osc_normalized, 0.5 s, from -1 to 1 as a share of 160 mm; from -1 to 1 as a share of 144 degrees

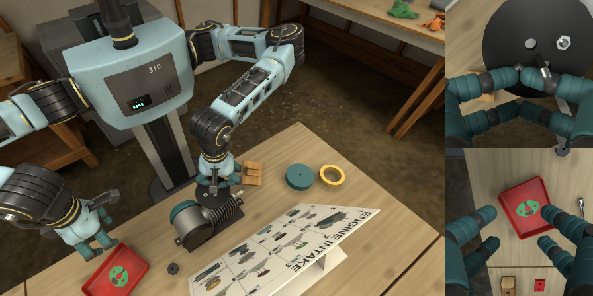R 411 -266 216, 0 0 -100, 100 0 0, 41, tips 18 -29 131, 19 29 131, -19 28 131, -19 -29 131. L 431 37 180, -1 0 -100, -59 -81 0, 0, tips 19 8 109, 19 -8 109, -19 -6 108, -19 7 108. Base. Camera 706 -87 723, -54 28 -79, 54 84 -7

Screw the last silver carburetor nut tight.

[0.000, 0.000, 0.000, 0.000, 0.000, 0.000, 0.25, 0.000, 0.000, 0.000, 0.000, 0.000, 0.000, 0.000, 0.000, 0.000, 0.000, 0.000, 0.000, 0.114, 0.028, -0.005, -0.003, 0.000, -0.428, 1.00, 0.000, -0.009, -0.006, 0.000, 0.020, -0.014, 0.000, 0.022, -0.015, 0.000, -0.023, -0.012, 0.000, 0.000, 0.000]
